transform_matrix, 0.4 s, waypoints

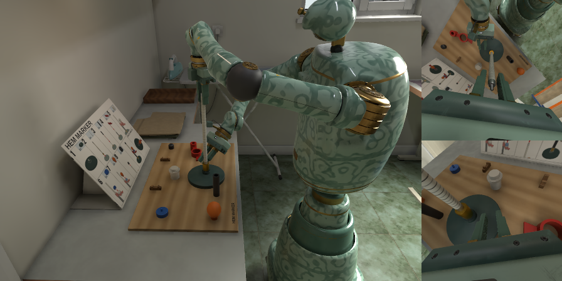R 511 -55 56, 60 49 -64, 64 -77 1, 20. L 495 0 347, -1 0 -100, -51 86 0, 24. Base. Camera 411 940 713, 6 -87 -49, -100 -5 -3
right matrix: 0.486 0.636 0.599 0.511 0.411 -0.771 0.486 -0.055 0.771 0.010 -0.637 0.056; gripper: 0.020
left matrix: -0.862 -0.507 -0.010 0.495 -0.507 0.862 -0.004 0.000 0.010 0.001 -1.000 0.347; gripper: 0.024
base: 0.000 0.000 0.000

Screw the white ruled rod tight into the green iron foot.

right matrix: 0.486 0.636 0.599 0.511 0.411 -0.771 0.486 -0.055 0.771 0.010 -0.637 0.053
left matrix: -0.862 -0.506 -0.009 0.495 -0.506 0.862 0.000 -0.001 0.008 0.004 -1.000 0.348; gripper: 0.000
